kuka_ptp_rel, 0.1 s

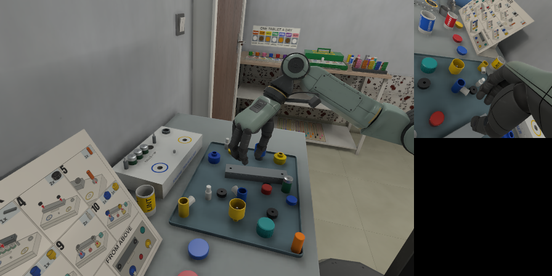R joints 19 2 112 30 -90 -51, 523 -35 909, 2 -1 -100, 79 61 1, 35, tips 20 29 148, 31 83 150, 8 83 150, -14 48 79. Torso joints 727. Base. Camera 581 572 1291, 10 -87 -49, -99 -13 4

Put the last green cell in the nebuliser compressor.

PTP_REL {A1 1.55, A2 -1.65, A3 1.77, A4 2.06, A5 -3.83, A6 -5.19}
GRIP(35.2)
